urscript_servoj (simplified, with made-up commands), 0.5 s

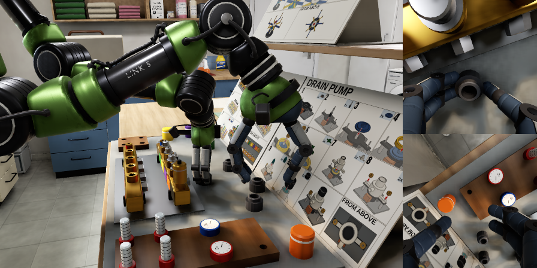R joints 8 18 98 -13 -78 -162, 618 -321 163, 0 0 -100, -88 47 0, 50, tips 0 -34 145, 12 33 147, -12 33 146. L joints -33 31 55 -40 -92 -82, 589 -27 35, 0 0 -100, 43 90 0, 29, tips 0 24 145, 12 -22 147, -12 -22 147. Torso joints 735. Base. Camera 404 -755 377, 23 93 -30, 97 -25 -2
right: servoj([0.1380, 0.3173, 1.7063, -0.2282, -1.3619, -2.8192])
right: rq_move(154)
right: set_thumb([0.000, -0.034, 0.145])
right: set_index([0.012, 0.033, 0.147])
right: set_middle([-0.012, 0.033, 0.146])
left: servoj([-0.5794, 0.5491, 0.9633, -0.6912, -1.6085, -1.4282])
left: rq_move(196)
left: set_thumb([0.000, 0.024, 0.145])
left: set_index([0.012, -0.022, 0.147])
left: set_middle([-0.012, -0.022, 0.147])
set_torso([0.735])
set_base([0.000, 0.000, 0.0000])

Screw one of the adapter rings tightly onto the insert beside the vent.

right: servoj([0.1383, 0.3166, 1.7081, -0.2279, -1.3625, -2.8195])
left: servoj([-0.6134, 0.4811, 1.3194, -0.7051, -1.7895, -1.6663])
left: rq_move(225)
left: set_thumb([0.000, 0.014, 0.142])
left: set_index([0.012, -0.014, 0.144])
left: set_middle([-0.012, -0.013, 0.144])
